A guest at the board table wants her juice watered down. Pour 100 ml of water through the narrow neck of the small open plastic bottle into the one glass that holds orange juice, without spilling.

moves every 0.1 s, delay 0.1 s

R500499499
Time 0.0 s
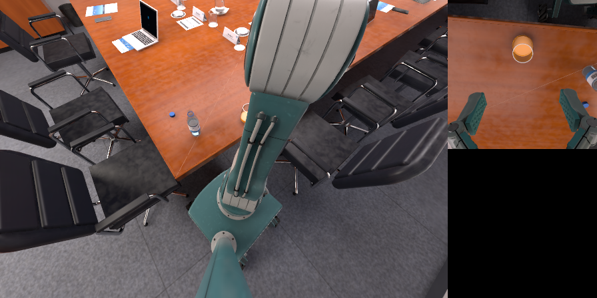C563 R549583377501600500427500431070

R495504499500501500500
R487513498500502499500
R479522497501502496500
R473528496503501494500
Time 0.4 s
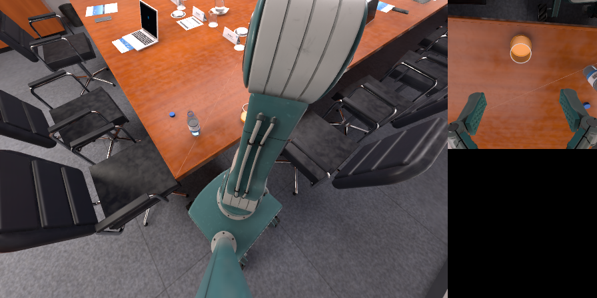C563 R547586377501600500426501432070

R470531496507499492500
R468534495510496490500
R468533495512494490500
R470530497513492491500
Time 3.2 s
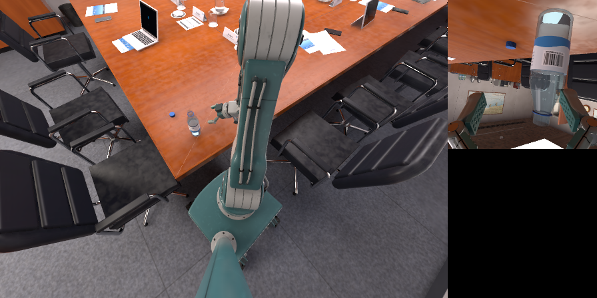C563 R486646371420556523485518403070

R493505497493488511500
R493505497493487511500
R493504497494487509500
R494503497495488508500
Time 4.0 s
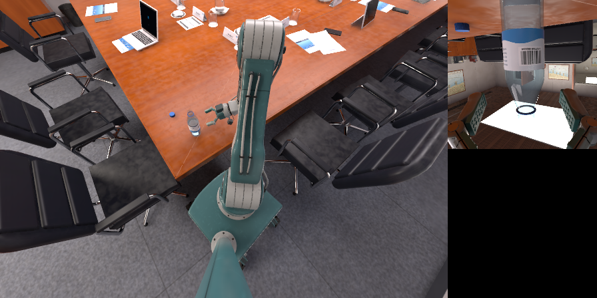C563 R481650369408535485516500401070

hold
hold
R500498499
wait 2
R500497498
hold
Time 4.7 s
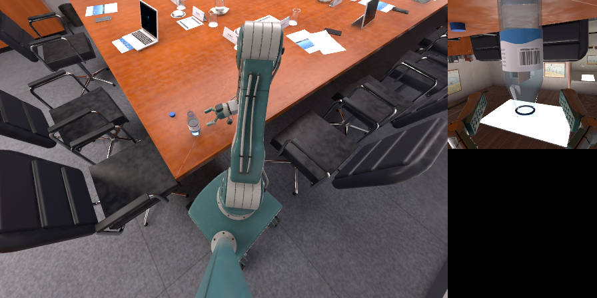C563 R481650370408535483518500402070

hold
R500498499
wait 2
R495502498
R489508497
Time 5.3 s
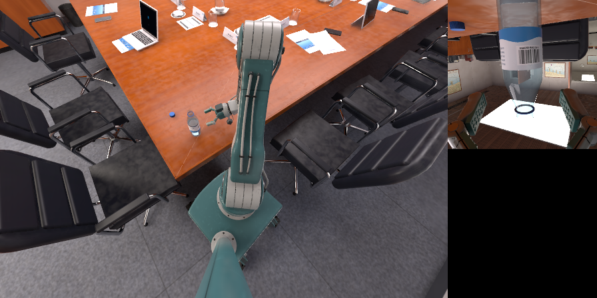C563 R481649369408535483518500402070

R482511495
R477510494
R475507494
R476505494
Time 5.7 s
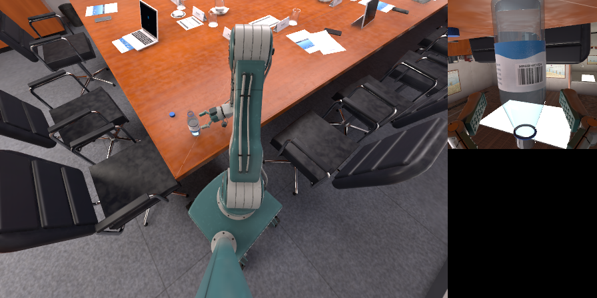C563 R472654368408535483518500402070

R479502495
R482500496
R487499496
R491499497
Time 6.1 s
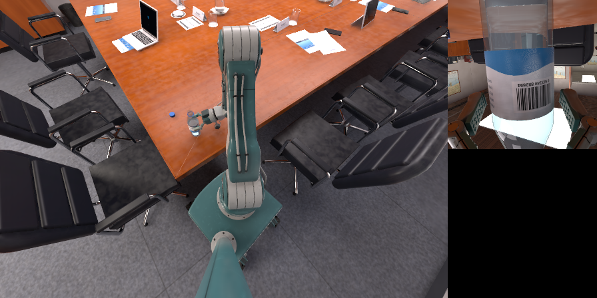C563 R463656366408535483518500402070

R495498498
R498498499
hold
R500499499500500500473
hold
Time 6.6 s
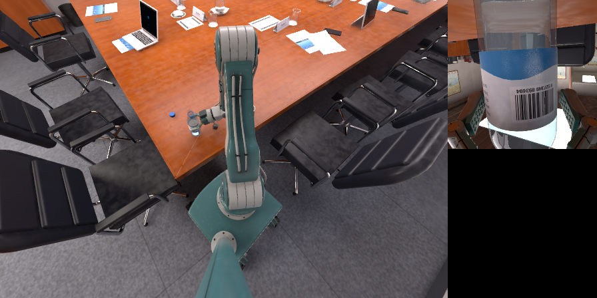C563 R461656366408535483518500402070

hold
R501498499
hold
hold
hold
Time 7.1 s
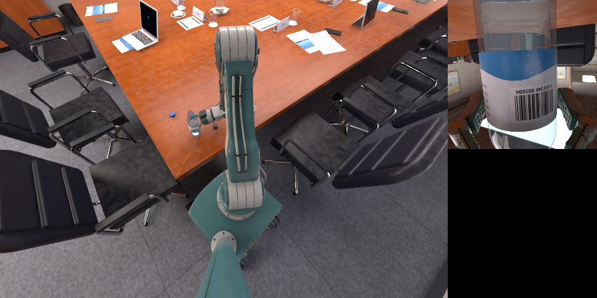C563 R461656366408535483518500402061

hold
hold
hold
hold
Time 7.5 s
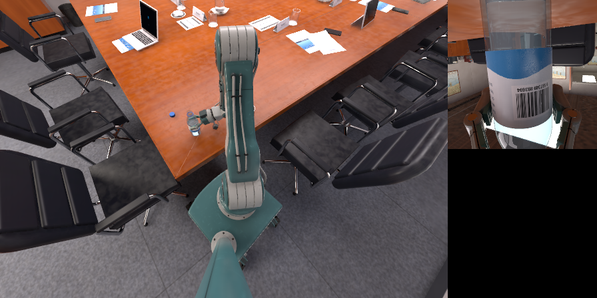C563 R461656366408535483518500402049

hold
R502492499500500500490
R505484498
R512479498498501500500
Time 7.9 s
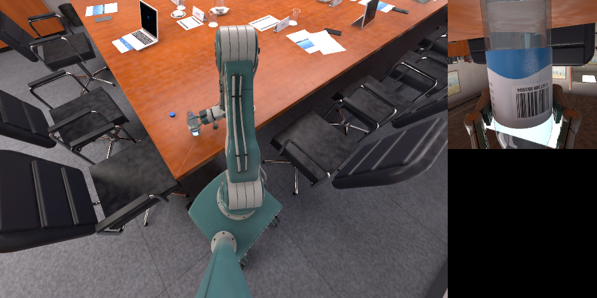C563 R462655366408535483518500402049

R521479498496502500500
R530482497493504499500
R536485496490506499500
R541489496488508499500
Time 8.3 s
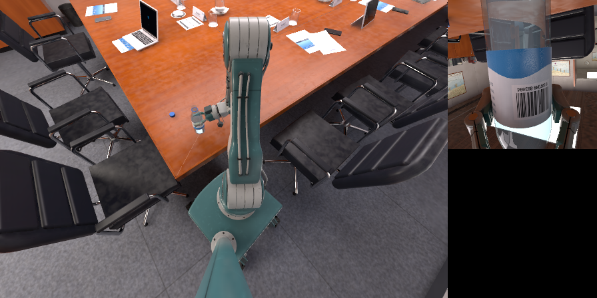C563 R470647365407535484514493401048

R545492496487508499500
R546494496486509500500
R547497496485510500500
R548500496485510500500
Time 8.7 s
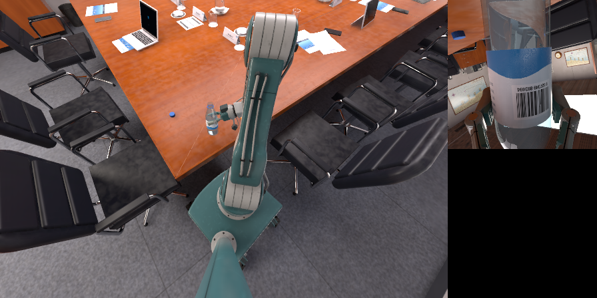C563 R488644363406533490502475403048

R548501497486509501500
R548502498486509501500
R548504498486510502500
R547505498486510503500
